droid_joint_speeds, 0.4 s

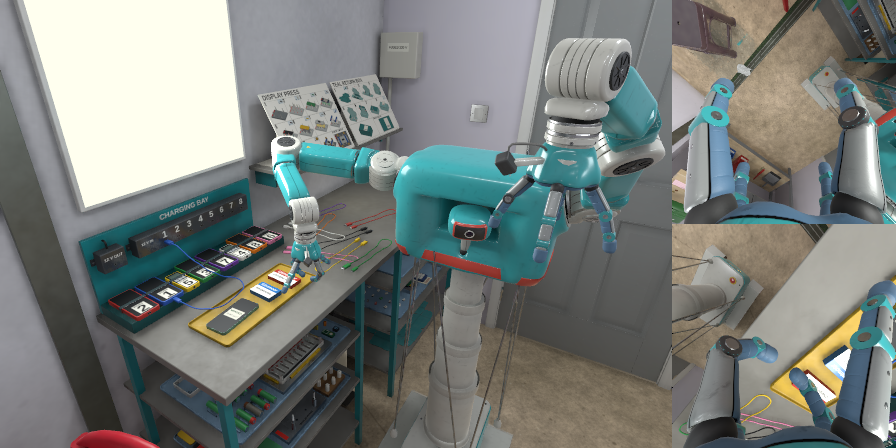R joints 61 90 -71 129 -92 74 -32, 338 -368 102, -1 0 -100, -9 -100 0, 22, tips 0 -18 111, 96 0 109, 0 17 111, -95 0 110. L joints 127 35 -104 29 -52 114 -70, 542 219 485, 0 -1 -100, 0 -100 1, 126, tips 0 73 123, 73 0 123, 0 -73 123, -73 0 123. Torso joints 510. Base. Camera 1132 248 741, -76 -49 -42, -54 84 -2

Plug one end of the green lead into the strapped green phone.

[0.00, -0.01, 0.00, -0.02, 0.00, 0.00, 0.00, 0.83, 0.000, 0.000, 0.000, 0.000, 0.000, 0.000, 0.000, 0.000, 0.000, 0.000, 0.000, 0.000, -0.02, -0.04, 0.00, -0.07, -0.01, 0.02, -0.04, 0.00, 0.000, 0.000, 0.000, 0.000, 0.000, 0.000, 0.000, 0.000, 0.000, 0.000, 0.000, 0.000, 0.000, -0.288, 0.001, -0.011]
